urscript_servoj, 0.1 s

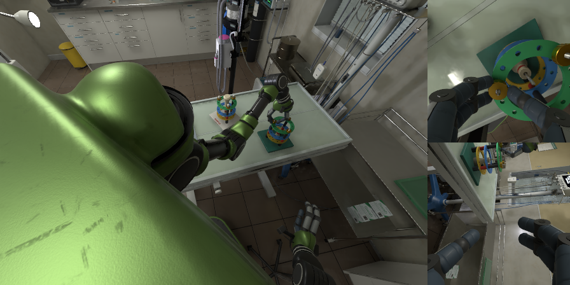R joints -25 -35 144 0 -68 1, 408 -72 197, 90 40 -17, 16 7 99, 49, tips 0 -34 145, 12 33 146, -12 33 146. L joints 13 38 77 37 -97 119, 690 295 169, 0 1 -100, 53 -85 -1, 16, tips 0 18 145, 12 -15 147, -12 -15 146. Torso joints 655. Base. Head 52 57. Camera 76 56 812, 34 43 -84, 79 -62 0
servoj([-0.4313, -0.6186, 2.5088, -0.0030, -1.1864, 0.0107]) # right
rq_move(155) # right
set_thumb([0.000, -0.034, 0.145]) # right
set_index([0.012, 0.033, 0.146]) # right
set_middle([-0.012, 0.033, 0.146]) # right
servoj([0.2265, 0.6559, 1.3423, 0.6493, -1.6985, 2.0818]) # left
rq_move(222) # left
set_thumb([0.000, 0.018, 0.145]) # left
set_index([0.012, -0.015, 0.147]) # left
set_middle([-0.012, -0.015, 0.146]) # left
set_torso([0.655])
set_base([0.000, 0.000, 0.0000])
set_head([0.9065, 0.9873])

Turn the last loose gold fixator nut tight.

servoj([0.2333, 0.7484, 1.1764, 0.7383, -1.9067, 1.7246]) # left
rq_move(252) # left
set_thumb([0.000, 0.016, 0.145]) # left
set_index([0.012, -0.013, 0.147]) # left
set_middle([-0.012, -0.014, 0.146]) # left
set_base([0.000, 0.000, 0.0001])
